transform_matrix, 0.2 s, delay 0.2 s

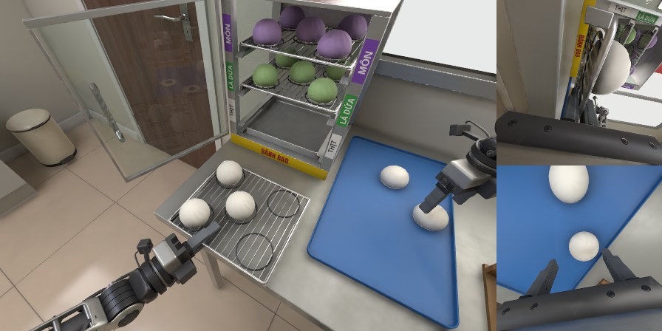R 414 -404 82, 0 0 -100, 30 -95 0, 79. L 351 92 30, 72 -70 1, -2 1 100, 5. Base. Head 3 47. Camera 120 4 490, 68 4 -73, 5 -100 0
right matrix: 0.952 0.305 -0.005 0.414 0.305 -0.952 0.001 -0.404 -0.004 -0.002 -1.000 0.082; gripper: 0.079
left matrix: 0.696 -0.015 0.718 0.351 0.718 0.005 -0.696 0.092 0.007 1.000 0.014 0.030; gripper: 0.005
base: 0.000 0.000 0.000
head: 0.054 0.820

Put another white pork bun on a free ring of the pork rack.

right matrix: 0.950 0.313 0.003 0.419 0.313 -0.950 -0.004 -0.413 0.001 0.005 -1.000 0.077
left matrix: 0.696 -0.027 0.717 0.350 0.718 0.013 -0.696 0.092 0.010 1.000 0.028 0.031; gripper: 0.000
head: 0.052 0.820
